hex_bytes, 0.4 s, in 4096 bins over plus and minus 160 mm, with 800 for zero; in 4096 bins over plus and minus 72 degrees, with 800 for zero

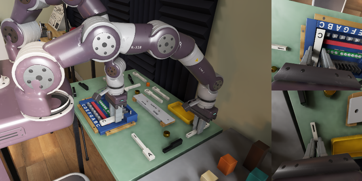R 279 526 609, 0 100 0, -57 0 82, 11. L -61 510 651, 0 100 1, -54 -1 84, 32. Base. Camera 541, 2 50 86, 100 -5 0

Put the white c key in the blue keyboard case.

7FD8027D27FD803800EA17F67F67D9800800800B7C800800800
